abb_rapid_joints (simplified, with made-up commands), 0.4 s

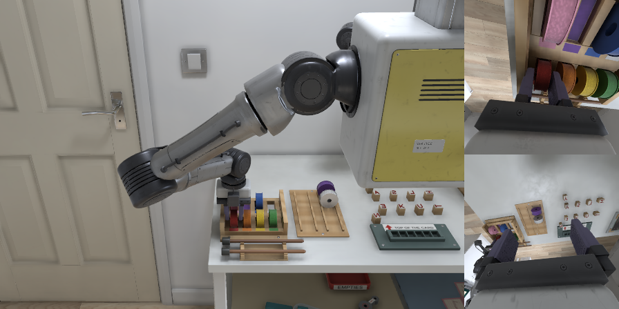R joints 75 9 -75 82 -107 100 -110, 541 32 329, 0 0 -100, 0 -100 0, 94. L joints -8 59 -29 116 44 -75 38, 292 374 60, 0 0 -100, -1 -100 0, 28. Torso joints 588. Base. Camera -732 363 824, 87 1 -49, 0 -100 -1
T_ROB_R: MoveAbsJ [74.7,8.6,-75.2,82.2,-106.9,99.9,-109.8], v10, fine, tool0;
T_ROB_R: g_MoveTo 94.0;
T_ROB_L: MoveAbsJ [-8.2,59.5,-29.3,116.2,44.2,-74.7,38.3], v10, fine, tool0;
T_ROB_L: g_MoveTo 27.8;
Set_torso [587.7];
Set_base [0.0,0.0,0.0];

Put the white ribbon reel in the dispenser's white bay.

T_ROB_R: MoveAbsJ [74.8,8.5,-75.2,82.1,-106.9,99.8,-109.9], v10, fine, tool0;
T_ROB_L: MoveAbsJ [-8.0,60.9,-29.0,117.9,45.2,-75.3,37.2], v20, fine, tool0;
Set_base [0.0,-0.1,0.0];
